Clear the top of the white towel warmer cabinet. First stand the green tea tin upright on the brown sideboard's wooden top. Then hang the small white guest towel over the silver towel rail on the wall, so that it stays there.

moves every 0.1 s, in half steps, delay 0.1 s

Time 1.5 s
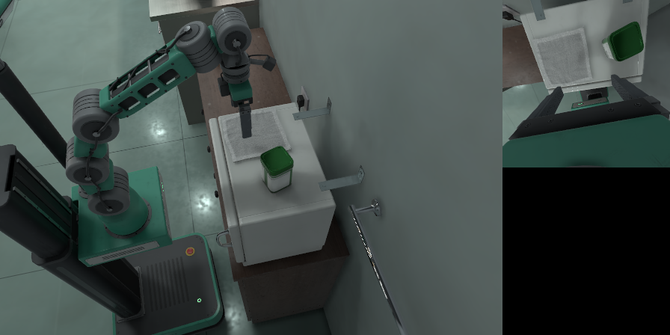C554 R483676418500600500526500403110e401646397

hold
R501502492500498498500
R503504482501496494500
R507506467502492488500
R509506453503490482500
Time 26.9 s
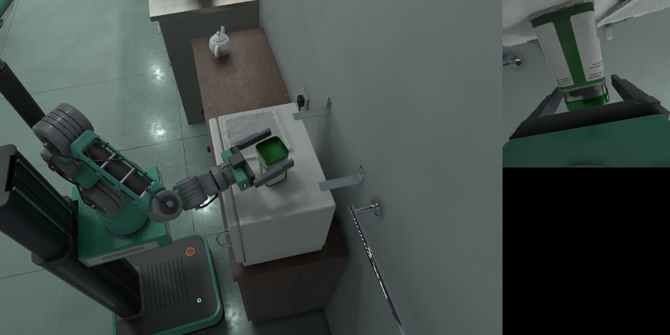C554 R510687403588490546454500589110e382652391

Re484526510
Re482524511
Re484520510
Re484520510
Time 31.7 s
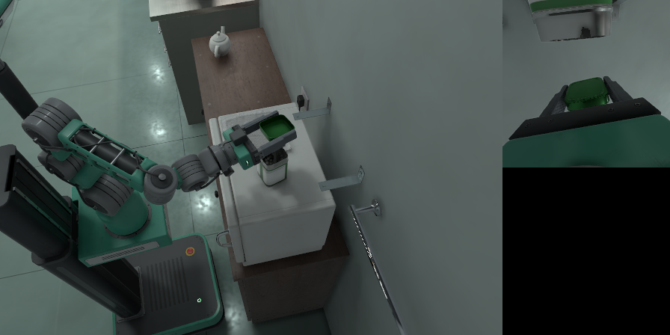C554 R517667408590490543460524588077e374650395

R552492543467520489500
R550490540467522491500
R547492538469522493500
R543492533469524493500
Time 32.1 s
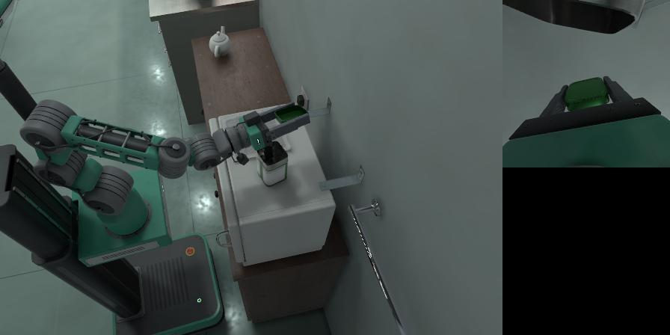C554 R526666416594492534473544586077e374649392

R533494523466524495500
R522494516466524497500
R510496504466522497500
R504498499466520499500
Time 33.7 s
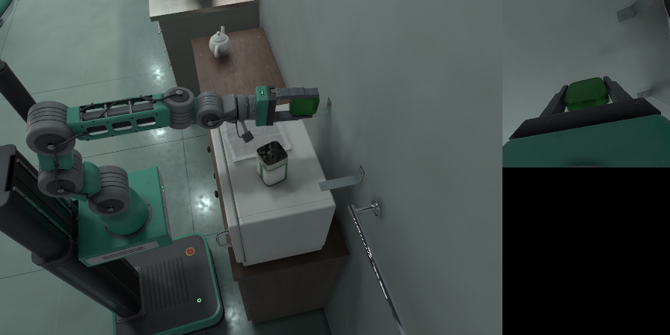C554 R532665420599507510492599506077e376647390

R500502500461496504500
R500502500463496504500
R502502500463496502500
R500502500461496502500
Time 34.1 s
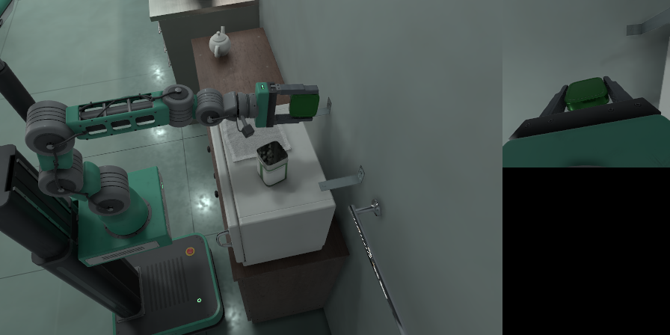C554 R532665420599512510490597479077e376647390

R500502502461494502500
R500500502463492502500
R500500500465490503500
R498502500465486501500
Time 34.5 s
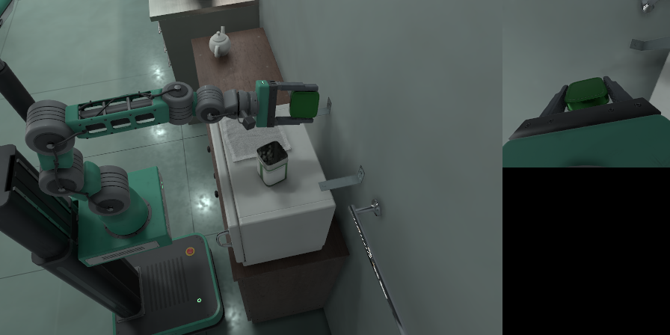C554 R533666420598517512491586451077e376647390

R493500495466484499500
R485500490468482499500
R478500484470480499500
R473502478470478497500
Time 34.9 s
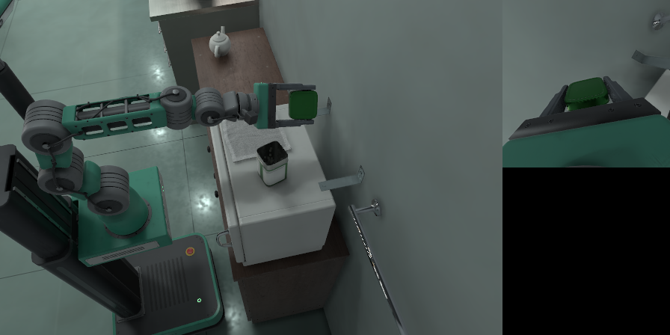C554 R531666419597519518498574433077e373647390

R468502475470478497500
R464504472472480496500
R462508470472480496500
R461518467473478494500
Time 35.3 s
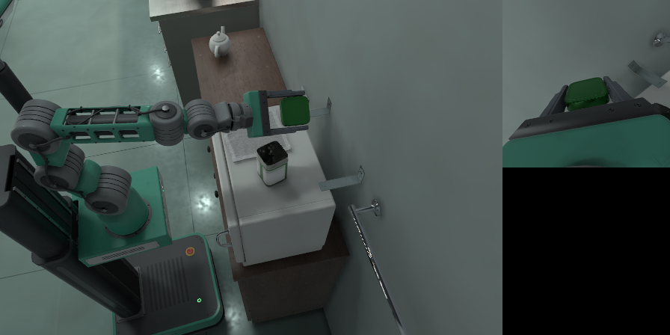C554 R523667413593521529512557419077e367647393

R463526468473478494500
R463534468473478492500
R466538472473480492500
R470544475473480490500
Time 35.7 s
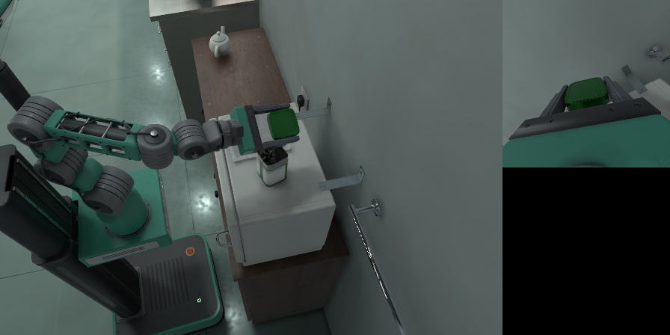C554 R516672407590522537526541413077e367648397

R477546480472480487500
R484546485472482487500
R491544493470486485500
R496538497470488485500
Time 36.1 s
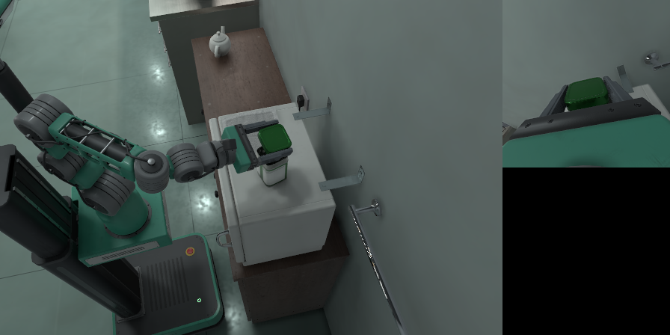C554 R511681403587522544540520411077e371649397

R500524500474490486500
R502512500479494491500
R502504500487498494500
hold
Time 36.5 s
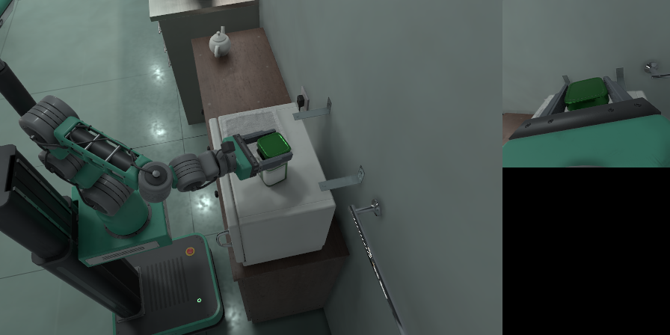C554 R511685403586522546547501412077e372649397

hold
hold
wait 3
R500502500498500500500
R498506502496500497500
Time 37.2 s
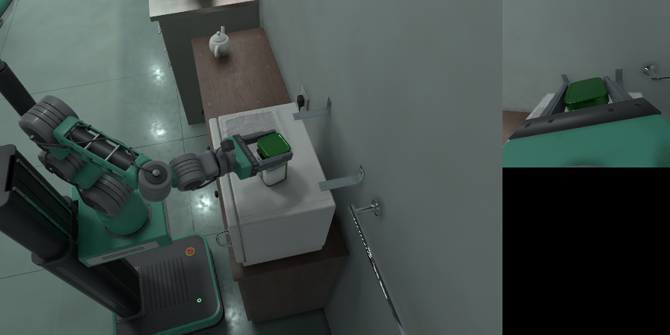C554 R511686403586523545546499411077e372649397

R498510502494500497500
R500512502492500497500
R500514502492500497500
R500514500
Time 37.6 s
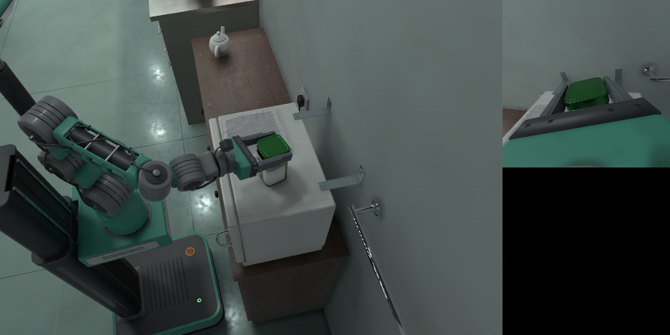C554 R511688404587522544546494412077e371650397

R498508498
R497502495
R495500493
R495500493
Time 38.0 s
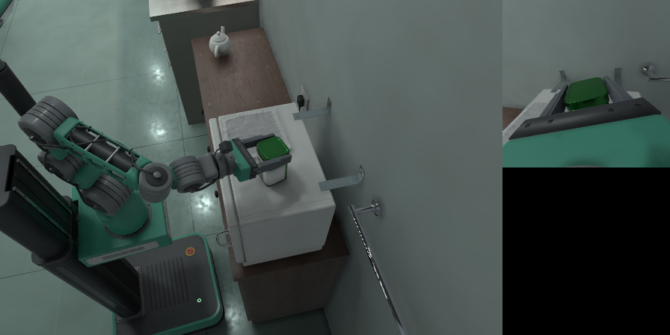C554 R510689403587522544546494412077e371650397

R497502495505500497500
R498502500511500492500
R500504500516498488500
R502504500516498488500
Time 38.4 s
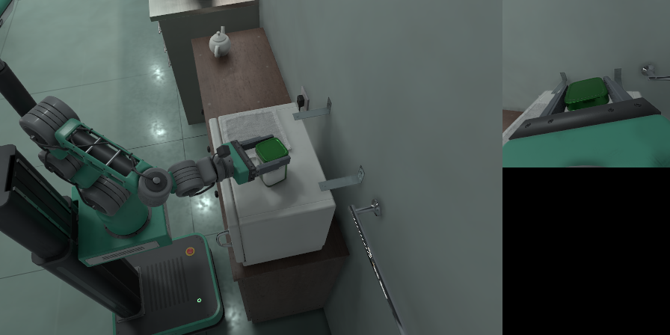C554 R510689402588516546547497412077e373650396

R502506498511500492500
R500510500
R498512502
R500512500
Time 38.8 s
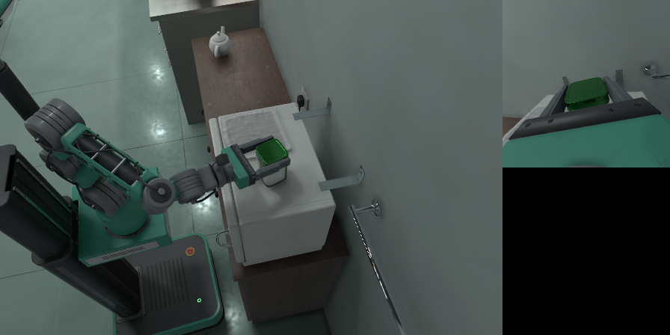C554 R510692402588510546546500411077e376650395

R500512500
R500510500
R500510500
R500500500
hold
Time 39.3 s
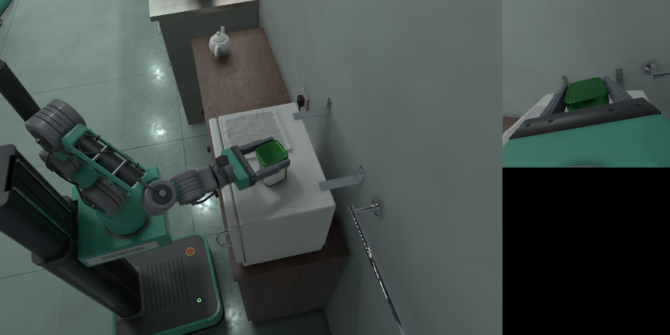C554 R510692402588510546546500411077e376650395

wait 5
R500504500
R500506500
R500510500
R500512500
R500514500
R500518500
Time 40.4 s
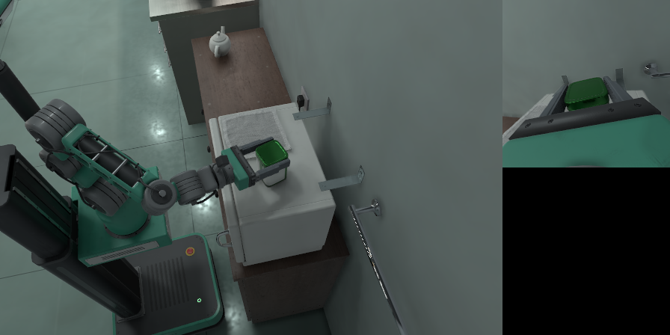C554 R510692402588510546546500411077e376650395

hold
hold
hold
R500520500
R500524500
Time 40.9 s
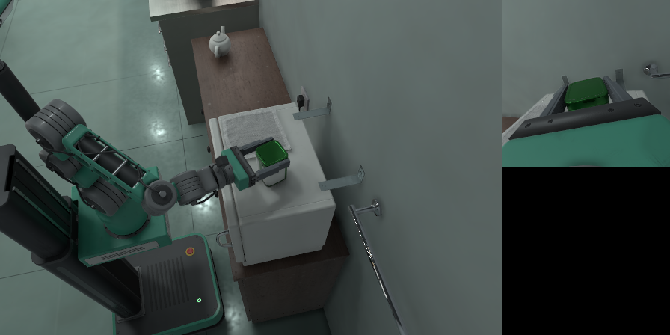C554 R510692402588509546546499411077e376651395

R500526500
R500528500
hold
hold
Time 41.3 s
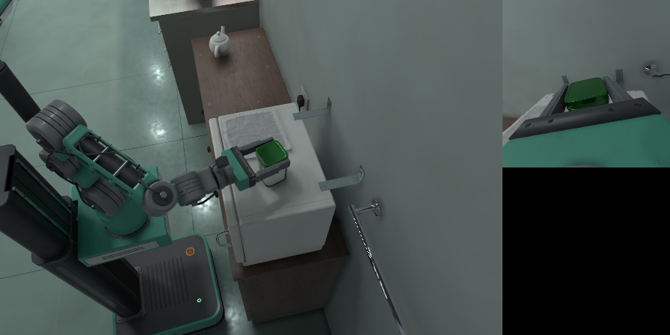C554 R510692402588509546547499412077e377651394

R500514500
R500504500501500504528
R500502500
R500500500
hold
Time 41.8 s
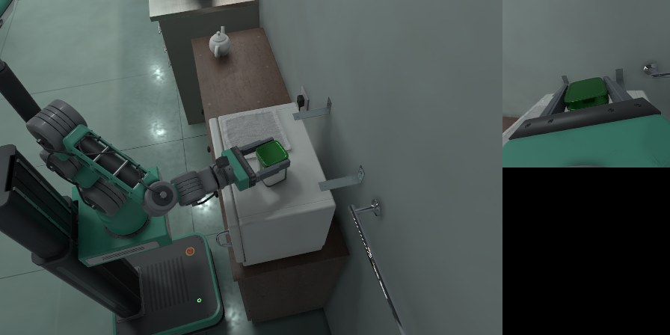C554 R510692402588509546547500412077e376651395

R500500500500500502500
R500500500
hold
hold
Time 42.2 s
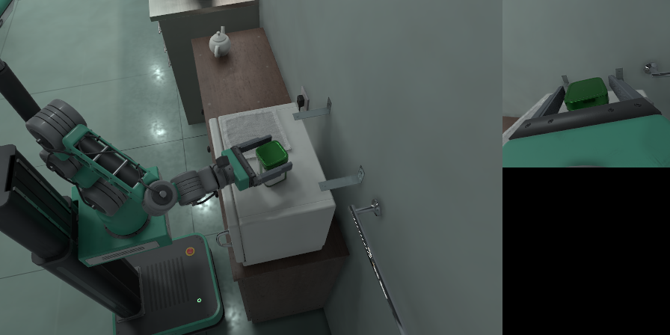C554 R510692402588510546547500412105e376651395

R500502500500500502500
R500506500494500511500
R498514500489500520500
R496524497485500528500
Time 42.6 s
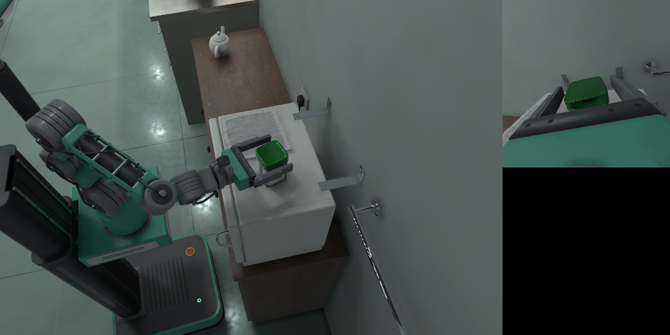C554 R510694402587518546547500412105e374650396

R495536495483500534500
R493544495482500536500
R488550496482500536500
R489548494483500532500
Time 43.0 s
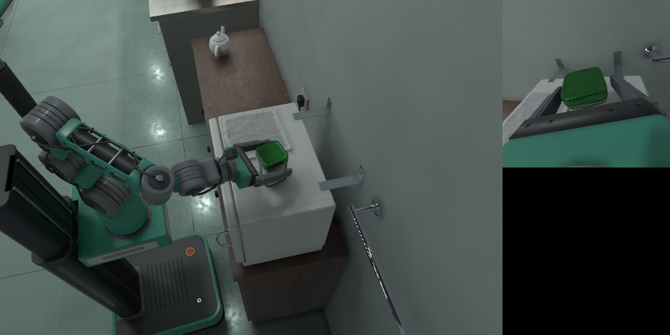C554 R508702402580543542547500412105e373649396

R491544494486500526500
R494534497491500519500
R496522497494500511500
hold
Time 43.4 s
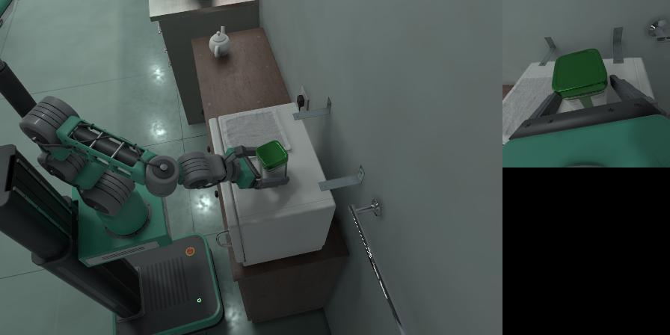C554 R507709401573556539547500412105e374648395

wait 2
R500500500500500500460
R500500500500500500460
R500500500500500500460
hold
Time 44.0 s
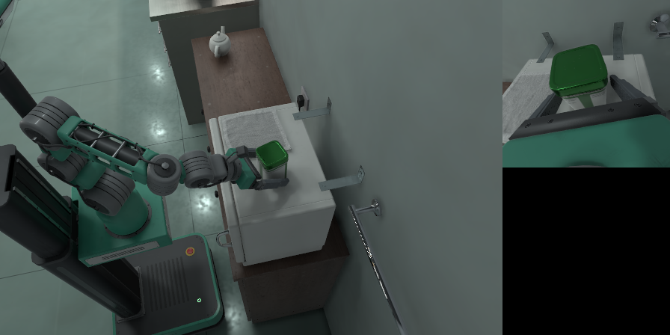C554 R507709401572557539547500412101e374648395

R500500500500500500460
R500500500500500500460
R500500500500500500460
R500500500500500500460
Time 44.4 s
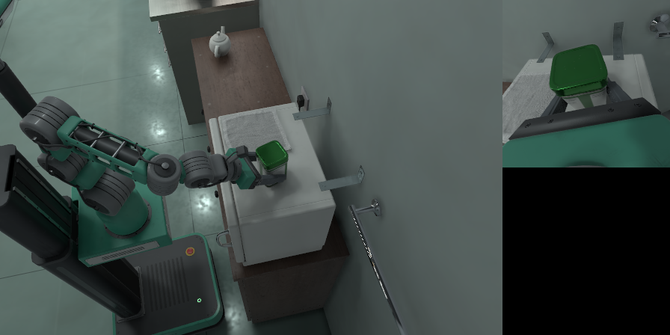C554 R507709401572557539547500412070e374648395

R500500500500500500490
R500500500500500500490
R500500500500500500490
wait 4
R500484502
R499466504
R498448516
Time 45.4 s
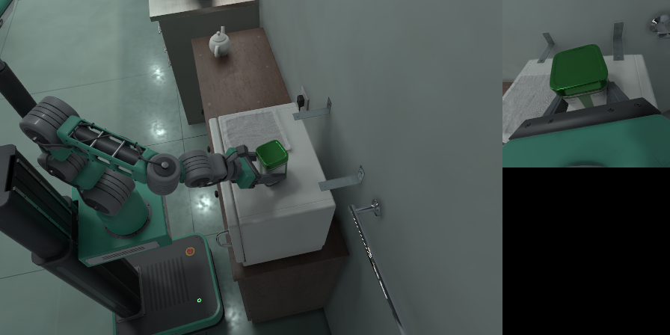C554 R507707401572557539547500412070e373648395

R494444525
R493454529
R494468525
R498484514
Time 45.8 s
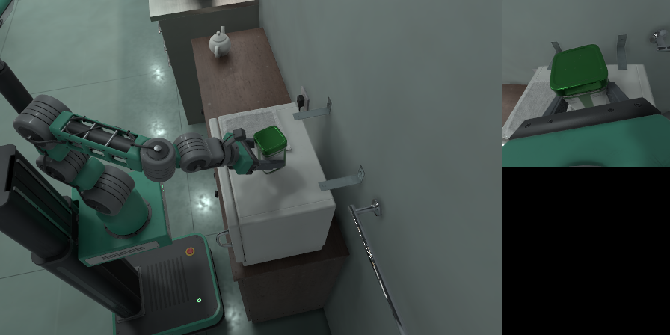C554 R505697407572557538547500412070e369648396

hold
hold
R500500500
hold
R496500510
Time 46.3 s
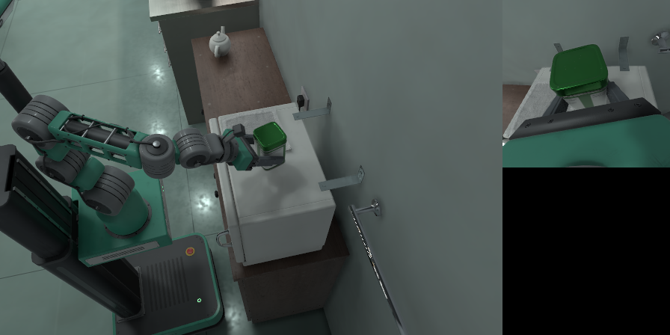C554 R506697407572557539547500412070e369648396

R490500525500500502500
R482498548
R475498571500500502500
R470498588498498502500
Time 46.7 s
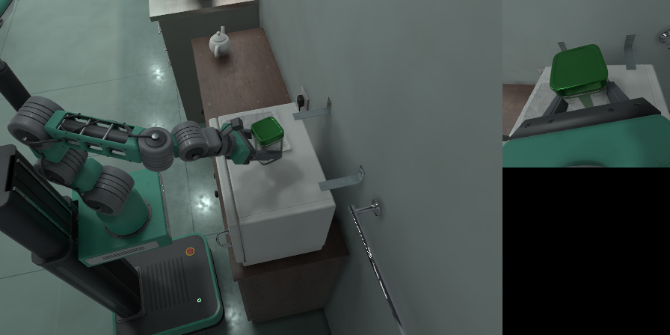C554 R502697418572558538547500412070e364649395

R464500602497496504500
R461500609
R460500611500498502500
R460498611500498502500
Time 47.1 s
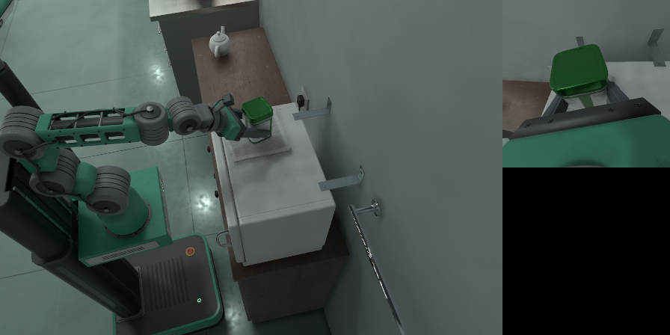C554 R495697437570560538548500412070e358650387

R462498611500496502500
R462500611
R462500611
R460498613500498498500
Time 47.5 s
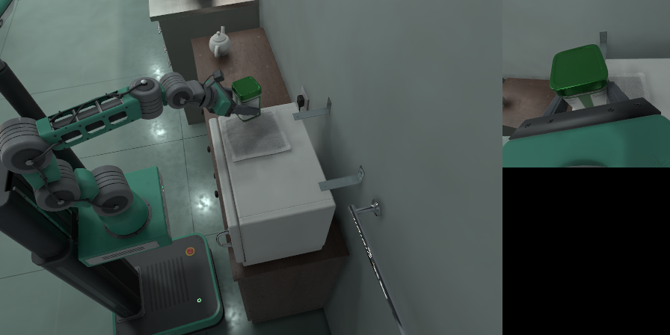C554 R487697459569561539549500413070e365649379

R462498611
R462500611
R462502611502500498500
R463510610503500496500
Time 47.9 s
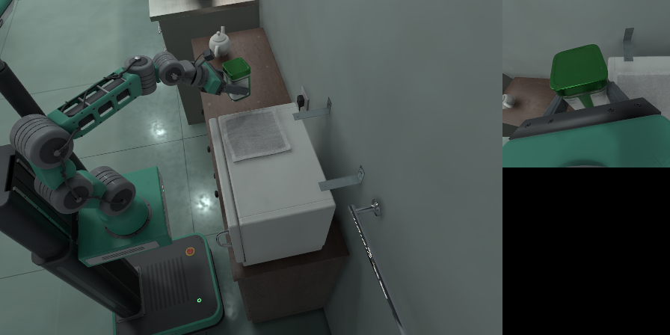C554 R480698482570560539549500413070e376647383

R463526606503502496500
R467548594503502496500
R469570580503500496500
R475590559
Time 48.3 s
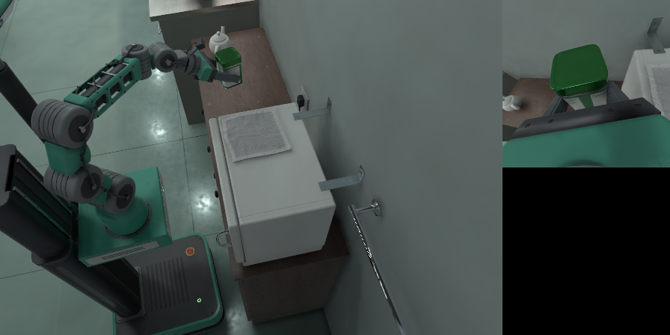C554 R473707501572558539548500412070e383647397

R482604538
R489612520
R490614511502496500500
R491616507
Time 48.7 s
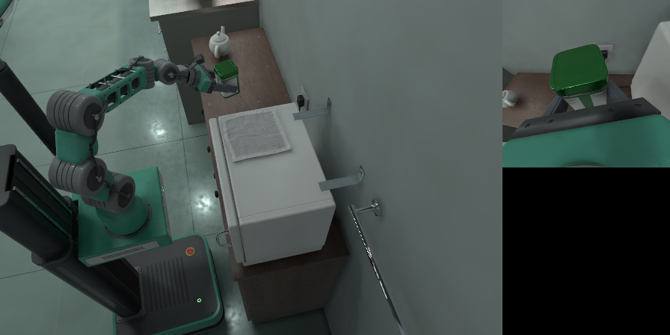C554 R470729507571557540549500413070e386651406

R491614507500496500500
R491614507
R491616507500498500500
R491616505500498500500
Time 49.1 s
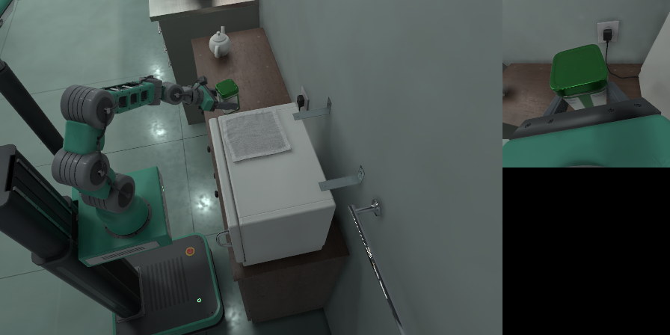C554 R468752509571557541550500414070e389656417

R493616503
R496608501500498500500
R498594500
R500574500
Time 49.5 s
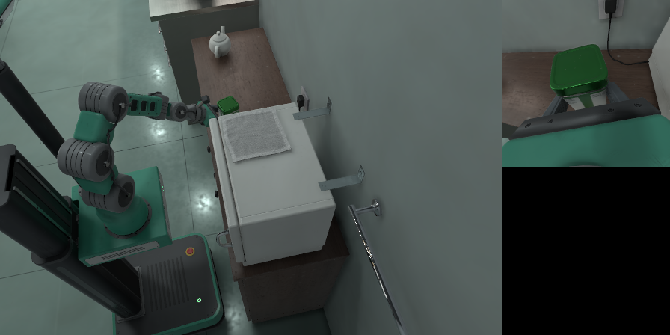C554 R467776509570557542551500414070e393666430

R500552498
R500530498
hold
hold
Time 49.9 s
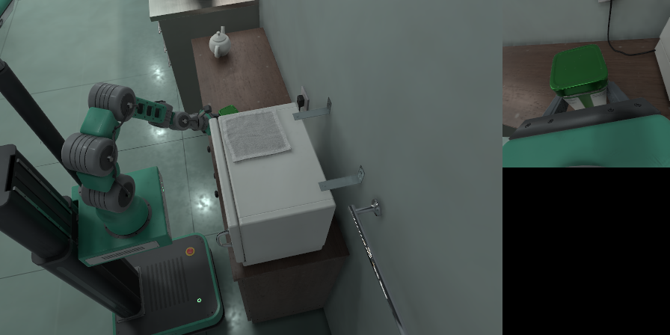C554 R467782509570557542551500414070e394670434

hold
hold
R500512500
R500526500
R498542500
